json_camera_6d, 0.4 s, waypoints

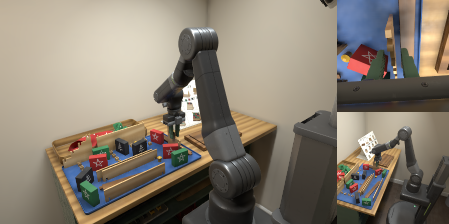R 31 120 1125, 2 93 36, 80 -23 56, 26. Base. Camera 618, -2 -93 -36
{"arm": {"position": [0.031, 0.120, 1.125], "rotation": [-0.602, -0.278, 0.748, 0.798, -0.234, 0.555], "gripper": 0.026}, "base": [0.000, 0.000, 0.000]}

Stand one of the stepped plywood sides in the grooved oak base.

{"arm": {"position": [0.031, 0.129, 1.129], "rotation": [-0.602, -0.279, 0.748, 0.798, -0.234, 0.555], "gripper": 0.026}, "base": [0.000, 0.000, 0.001]}
